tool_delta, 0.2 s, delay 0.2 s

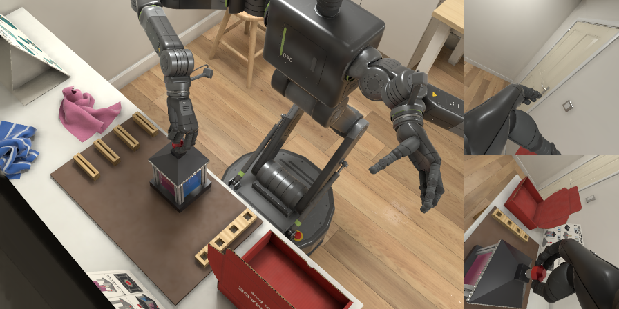R -87 1156 787, -33 92 -22, 53 -2 -85, 22, tips 15 27 124, 24 66 125, 6 64 125, -10 40 61, -19 37 58. L 370 832 482, -60 19 -77, -79 -4 61, 96, tips 15 12 123, 21 -106 124, 4 -106 125, -13 -107 122, -28 -104 102. Base. Camera 2205, 5 84 55, 100 -5 0

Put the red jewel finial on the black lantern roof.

R502500504499500500485t503522493i498489496m500490496r500500500l501500500 L500500500 B500500500
